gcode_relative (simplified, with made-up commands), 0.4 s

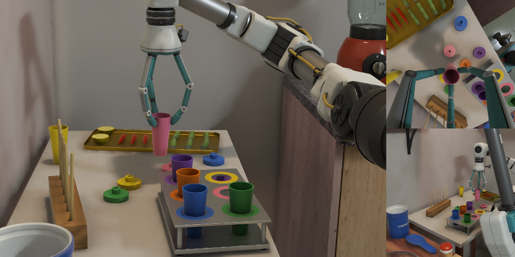R 445 -500 938, 0 -1 -100, -26 97 -1, 36, tips 0 -23 199, 21 13 199, -21 13 199. Camera 657 807 1301, -20 -94 -28, -98 21 1

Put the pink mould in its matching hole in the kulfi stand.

G91 G1 X-40.7 Y83.3 Z10.3 A0.0 B0.0 C0.0 S21.1
